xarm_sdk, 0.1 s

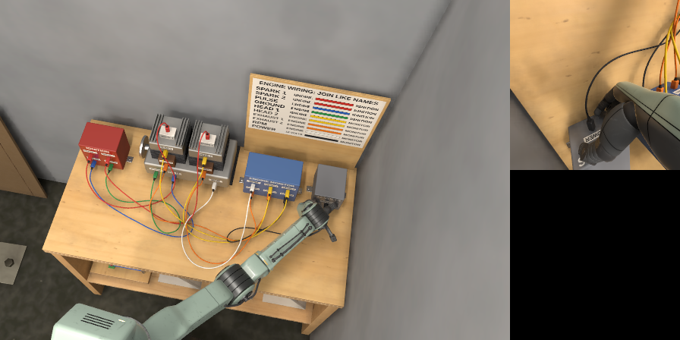R 797 -382 47, 74 -44 -51, -15 62 -77, 45, tips 21 10 147, 19 94 150, 8 52 87, -13 48 79. Base. Camera 36 -247 1746, 43 8 -90, 30 -95 6
arm.set_servo_cartesian([797.2, -381.9, 47.2, -123.5, 23.3, -135.4])
arm.set_gripper_position(329)
arm.move_thumb(21.2, 9.6, 147.2)
arm.move_index(19.3, 94.4, 149.9)
arm.move_middle(8.2, 52.2, 87.1)
arm.move_ring(-13.4, 48.5, 79.4)
base.move(0.0, 0.0, 0.0)

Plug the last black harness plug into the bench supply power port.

arm.set_servo_cartesian([798.9, -381.7, 47.6, -123.5, 23.2, -135.1])
arm.set_gripper_position(364)
arm.move_thumb(16.2, 6.1, 147.2)
arm.move_index(19.4, 95.4, 149.9)
arm.move_middle(8.2, 52.2, 90.0)
arm.move_ring(-13.4, 48.5, 79.7)
